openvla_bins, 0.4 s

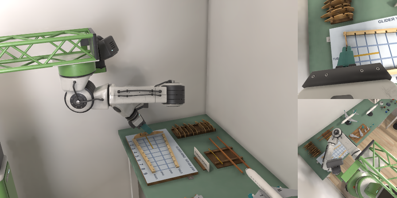R 1 165 1610, 63 63 46, 29 36 -89, 2. Base. Camera 841, -5 -92 -39

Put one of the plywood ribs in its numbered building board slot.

127 133 130 128 128 128 0 128 128 128
